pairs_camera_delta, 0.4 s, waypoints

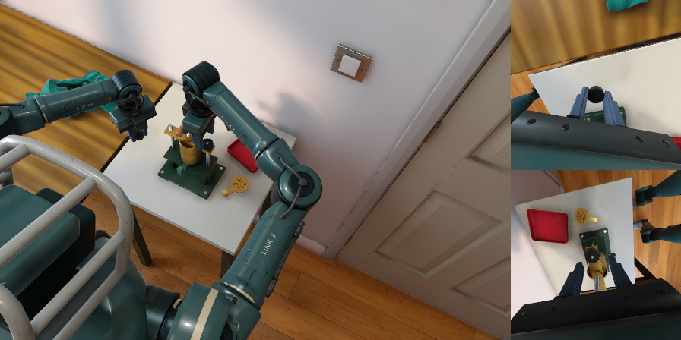R -126 -81 1077, -7 49 87, -41 78 -48, 45. L -334 -103 1249, -9 50 86, 79 -49 37, 27. Base. Camera 1138, 9 -49 -87

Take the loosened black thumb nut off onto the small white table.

R: position x=+0 y=+0 z=+0 rotation rx=+0.0 ry=+0.0 rz=+0.1 | L: position x=-10 y=+20 z=+42 rotation rx=-0.5 ry=+2.8 rz=+4.9 grip=-27 | base forward=+0 left=+0 turn_left=+0.0
